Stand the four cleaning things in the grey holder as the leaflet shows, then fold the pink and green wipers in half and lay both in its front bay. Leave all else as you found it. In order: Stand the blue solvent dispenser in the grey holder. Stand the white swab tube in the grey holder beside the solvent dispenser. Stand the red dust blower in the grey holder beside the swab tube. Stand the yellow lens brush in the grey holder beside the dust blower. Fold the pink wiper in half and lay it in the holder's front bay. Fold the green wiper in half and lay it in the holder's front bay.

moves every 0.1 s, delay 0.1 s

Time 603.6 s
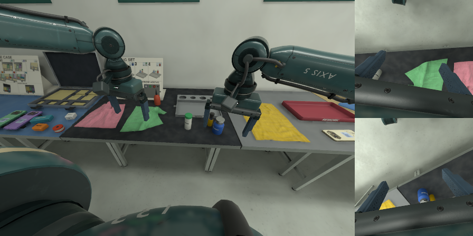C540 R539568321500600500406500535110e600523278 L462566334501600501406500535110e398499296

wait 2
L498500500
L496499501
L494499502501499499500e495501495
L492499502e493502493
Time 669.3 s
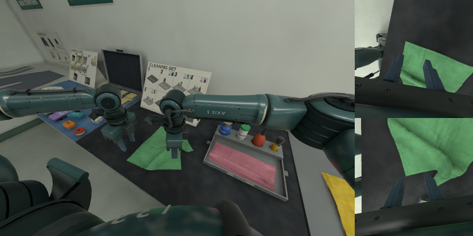C540 R499597320500600500499500600040e568535293 L453597327500600501538499593041e384535298

R502510499 L502511500
R502519499 L504519499
R502525499500501500500 L505525499
R501525498 L504525499
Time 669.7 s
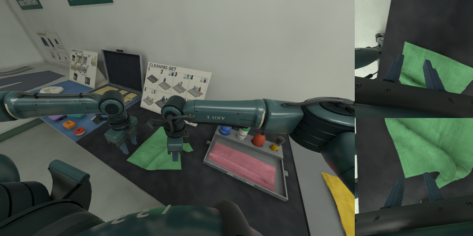C540 R499603320500600500499500600040e569537293 L454604327500600500538500593041e385535299

R501521499 L502522499e504508506
R500520499 L501521500500500500500e503510505
R500519500 L500520500
R500517500 L500517500
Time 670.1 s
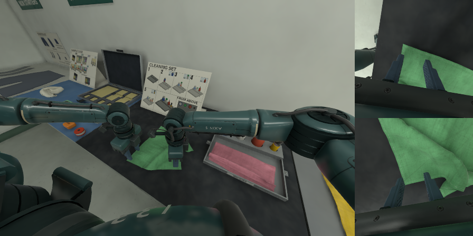C540 R500613320500600500500500600040e569542293 L455613327500600500537500593041e387538302

R500511500 L500513500
R500506499 L500507500
R500502500
hold
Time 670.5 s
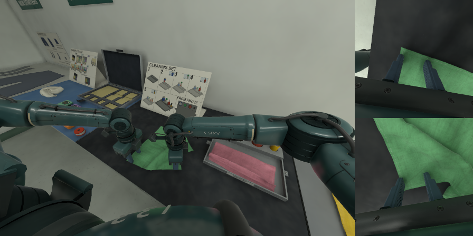C540 R500617320500600500500500600040e568545293 L455618326500600500537500593041e388539304

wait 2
R500501500500499500500 L500501500
R500502500 L500502500500499500500
R500503500500500500500 L499503500500500500500
R500503500500501500493 L499503500500501500490
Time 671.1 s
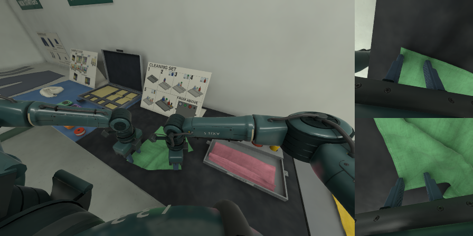C540 R500618320500600501499499600040e568546293 L455618327500600500537499593041e388539304

R500503500 L499503500500500501490
R500503500500499500490 L500503500499499501490
R500503501500500500490 L500503500499500500494
R500503501500501500490 L500503500500501500490
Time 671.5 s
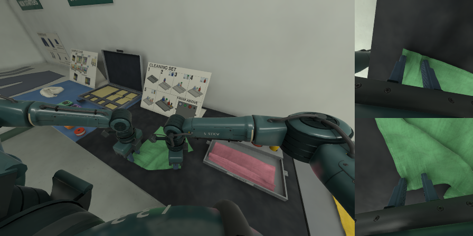C540 R500618320500600500499500600029e568546293 L455618327500600501537500593031e388539304

L499503499500500500500
R500503501500499500490 L499503500499499500490
R500503501500500500490 L499503500499500500490
R501503501500501500496 L500502500500501500494
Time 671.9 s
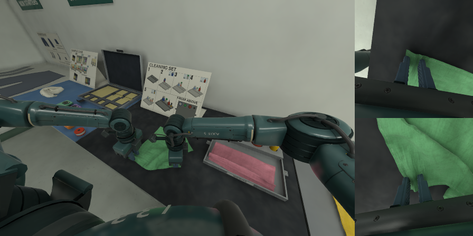C540 R500618320500600500499500600012e568546293 L455618327500600500537500593013e388539304

L500503500500500500500
R501503501500499500500 L500503500500499500495
R500503501500499500495
hold
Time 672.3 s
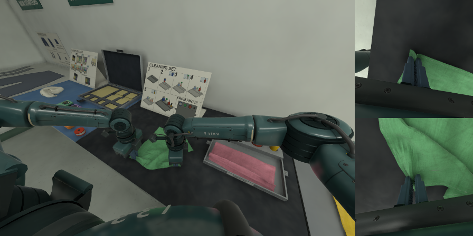C540 R500618320500600500499500600007e568546293 L455618327500600501537499593003e388539304

R500503500500501500500
hold
hold
R501496502 L500495502
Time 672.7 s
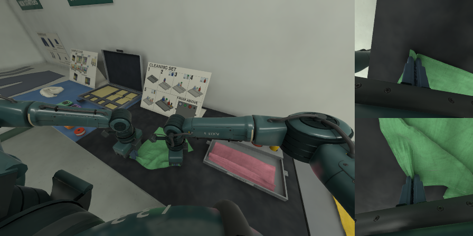C540 R500618320500600500500500600002e568546293 L455618327500600501537499593003e388539304

R502487505 L500486505
R503472509500502500500 L500472509500497500500
R505460512500505499500 L500460511500493500500
R506454513500507499500 L499453514500490500500
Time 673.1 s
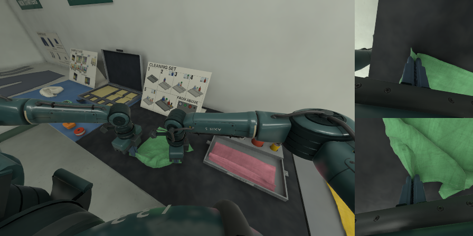C540 R500612321500600500501500600002e569543293 L455612328500600501536499593003e387538302

R506452513500508500500 L498452514499489500500
R506451514500508500500 L499451514499490500500
R506451514500507500500 L500451514500491500500e505485504
R504451514500504500500 L501451515500494500500e507482506
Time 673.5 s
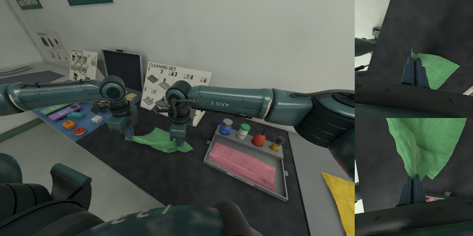C540 R503588328500600500513500599002e569529292 L454588335500600500520500598003e387532302

R504453513500502500500 L502452514500497500500
R508453510 L507452511
R515454505500502499500 L514453507500501501500
R525463494500504500500 L525462499500503501500
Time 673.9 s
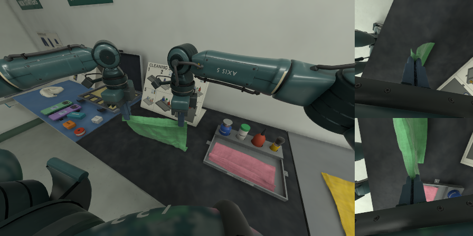C540 R505570332500600500516500599002e568522291 L455570340501600500516500599003e390527305

R533473484500505500500 L535473491500504500500e523476515
R539485476500505500500 L541485485500505500500e525477515
R540493471499505500500 L543493481500506500500e527480515
R540498469499506500500 L544498479500506499500
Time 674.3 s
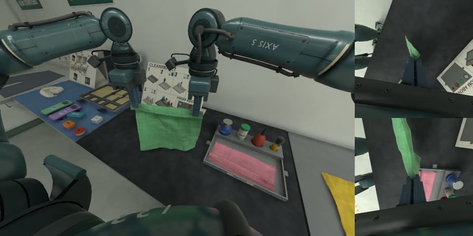C540 R518557326500600501522499598002e581516286 L469557337500600500521500598003e400517312

R540499469499506500500 L543499479500505499500
R540499469499506500500 L543499479500505500500
R540499469499506499500 L543499479500506500500e537484513
R540499470499505499500 L543499479500506499500e537484510
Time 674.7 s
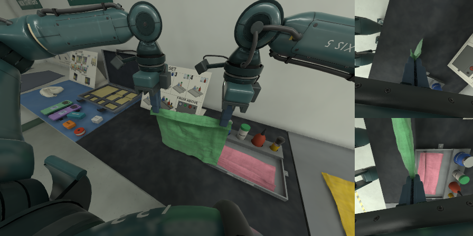C540 R536556313500600501530500595002e600516276 L488556328500600500529500596003e414510319

R539499470500505500500 L543499479500505499500e539486508
R540499469500506500500 L543499479500505500500e542488507
R540499469499506500500 L544499479500506500500e544489505
R539498470499505500500 L543499479500506499500e544491503
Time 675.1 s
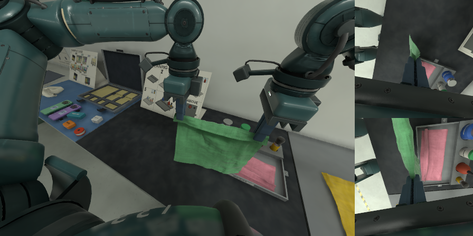C540 R553556300500600501538499592002e616518261 L506556319499600500537500593003e432504322

R539498470499505500500 L543499478500506499500e544492500
R538498470500506499500 L543498479500505499500e544493497
R535499473500505499500 L539499481500505500500e541495495
R527499480499504500500 L529499485500504500500
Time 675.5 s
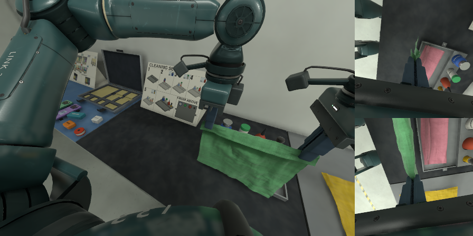C540 R572555285500600501546499589002e629523238 L527555308500600500546500589003e456499322

R517499487499503500500 L519499490
R508500494 L509500496500501499500
hold
hold
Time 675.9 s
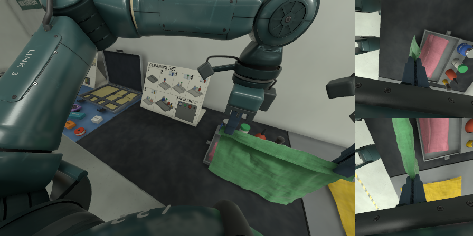C540 R578555280500600500549500587002e631525233 L534555305500600500548500588003e461499321

L500500500
R500500500
hold
hold
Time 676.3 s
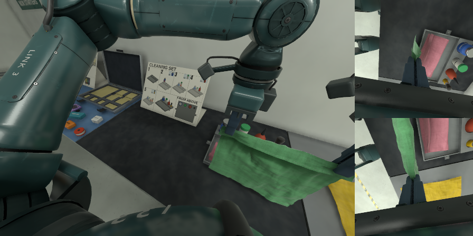C540 R578555280500600500549500587002e631525233 L534555305500600500548500588003e461499321

hold
hold
R502505504 L502505504
R505511509 L504511510
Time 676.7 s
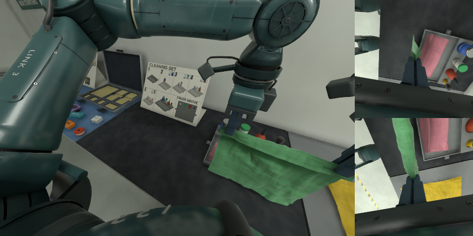C540 R578555280500600500549500587002e631525233 L534555305500600500548500588003e461499321

R509519517 L508520518
R512525524 L512525524
R514523528e499507508 L514523528e512513505
R516518530e498504510 L516518530
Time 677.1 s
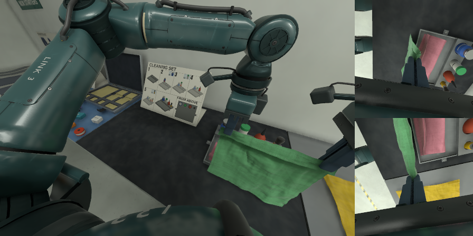C540 R582562287500600500549500587002e631528235 L538563312500600500548500588003e464504323

R517515531 L517514531
R518514531 L517513531
R518513532 L517513532
R518513532 L517513531
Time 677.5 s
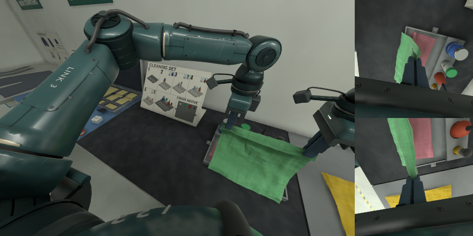C540 R589570300500600500549501587002e630531240 L545570325500600500548500588003e470510325

R517515530 L516515529
R515519527 L515519527e519515498
R513524524 L513524525e519516498
R512527521 L512526522
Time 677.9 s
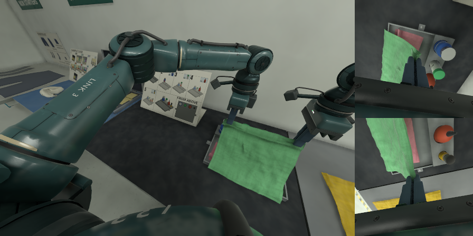C540 R596576314500600500549500587002e628534247 L552576338500600500548500588003e479518325

R511528520 L511528520
R511527519 L511527519
R509521515 L509521515
R506514510 L506514510
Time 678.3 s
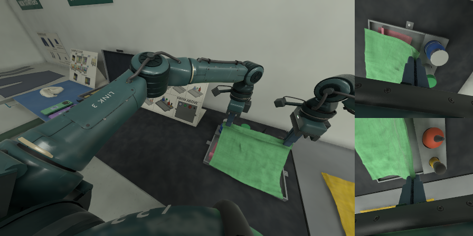C540 R601588323500600500549500587002e626538252 L557588347500600500548500588003e486527323

R503507505 L502507505
hold
R500500500500500499500 L500500500
hold
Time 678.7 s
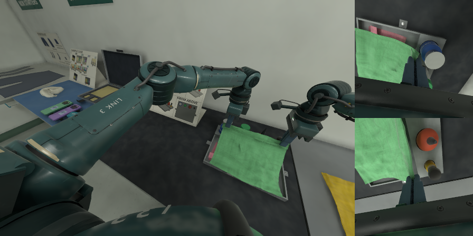C540 R603592325500600500549500587002e625540254 L559592350500600500548500588003e489530322

hold
hold
hold
hold
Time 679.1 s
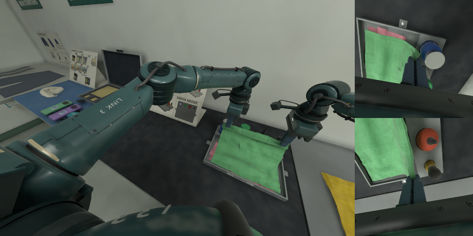C540 R603592325501600500549500587002e625540254 L559592350500600500548500588003e489530322

R497501495 L497501495
R494503489 L494504489
R490506482 L491506483e485493507
R488508477500500501500 L488508478e483490507
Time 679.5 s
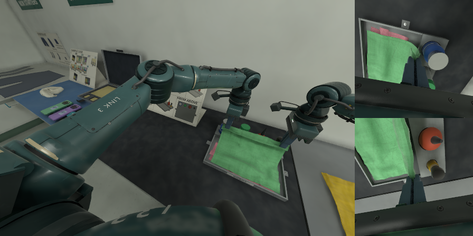C540 R602593323501600500549499587002e626540252 L557593347500600500548499588003e487530324

R487510475 L487509475e483493507
R487511474 L487511475
R487512475e506501485 L488512476
R488513475 L488513476
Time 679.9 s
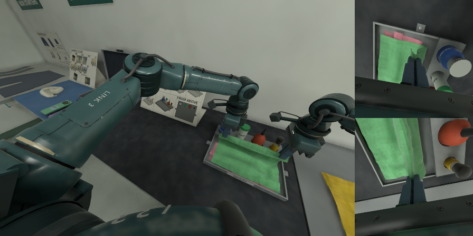C540 R596597311500600500549500587002e629542243 L551598336500600500548499588003e478526327

R488513476500499500500 L488513476
R488514477 L488514477
R490513481 L490514481
R492513485 L492515485
